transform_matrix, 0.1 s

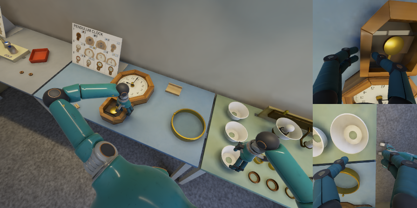R 425 -275 173, -1 0 -100, -99 -11 1, 79, tips 0 -49 145, 12 47 146, -12 47 146. L 402 404 57, 0 6 -100, -8 99 6, 31, tips 0 25 145, 12 -23 147, -12 -23 146. Base. Camera 31 14 907, 52 23 -82, 50 -86 7
right matrix: 0.107 -0.994 -0.010 0.425 -0.994 -0.107 0.001 -0.275 -0.002 0.009 -1.000 0.173; gripper: 0.079; thumb: 0.000 -0.049 0.145; index: 0.012 0.047 0.146; middle: -0.012 0.047 0.146
left matrix: -0.997 -0.081 0.000 0.402 -0.081 0.995 0.062 0.404 -0.005 0.062 -0.998 0.057; gripper: 0.031; thumb: 0.000 0.025 0.145; index: 0.012 -0.023 0.147; middle: -0.012 -0.023 0.146
base: 0.000 0.000 0.000

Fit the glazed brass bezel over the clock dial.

right matrix: 0.140 -0.990 -0.001 0.464 -0.990 -0.140 -0.003 -0.237 0.003 0.001 -1.000 0.158; gripper: 0.080; index: 0.012 0.048 0.146; middle: -0.012 0.048 0.146
left matrix: -0.997 -0.082 0.004 0.402 -0.081 0.995 0.056 0.404 -0.009 0.056 -0.998 0.062; gripper: 0.037; thumb: 0.000 0.028 0.145; index: 0.012 -0.027 0.147; middle: -0.012 -0.026 0.146
